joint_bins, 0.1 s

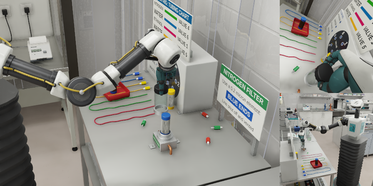R joints 48 41 68 61 -97 -48, 546 -474 197, 0 0 -100, 76 65 0, 45, tips 15 17 124, 24 78 125, 5 77 125, -10 41 59, -21 40 54. Torso joints 447. Base. Camera -372 -1217 865, 63 59 -51, 68 -73 0

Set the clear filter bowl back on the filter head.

135 133 126 132 120 125 81 127 126 129 128 129 129 128 129 129 128 128 128 128 129 127 128 128 128 128
